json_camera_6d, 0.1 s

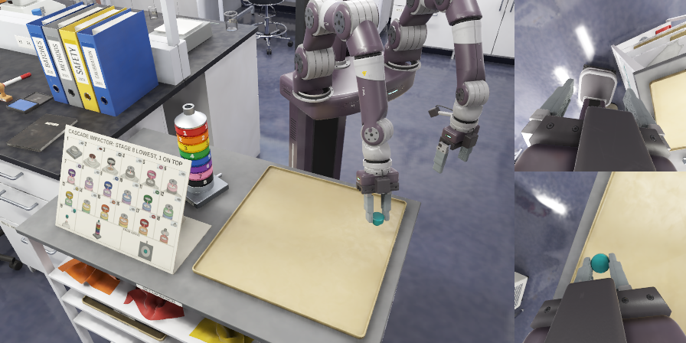R 313 115 1102, 9 95 29, -99 11 -6, 32. L 568 -28 1240, 4 78 62, -87 33 -36, 94. Base. Camera 877, -4 -78 -62
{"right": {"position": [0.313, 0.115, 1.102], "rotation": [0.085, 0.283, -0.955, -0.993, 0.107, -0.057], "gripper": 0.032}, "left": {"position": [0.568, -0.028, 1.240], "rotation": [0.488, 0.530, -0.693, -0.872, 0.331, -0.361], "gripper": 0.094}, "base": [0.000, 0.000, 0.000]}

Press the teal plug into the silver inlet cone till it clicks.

{"right": {"position": [0.274, 0.088, 1.103], "rotation": [-0.004, 0.290, -0.957, -0.999, 0.047, 0.018], "gripper": 0.024}, "left": {"position": [0.568, -0.029, 1.240], "rotation": [0.488, 0.529, -0.695, -0.872, 0.330, -0.361], "gripper": 0.094}, "base": [0.000, 0.000, 0.000]}
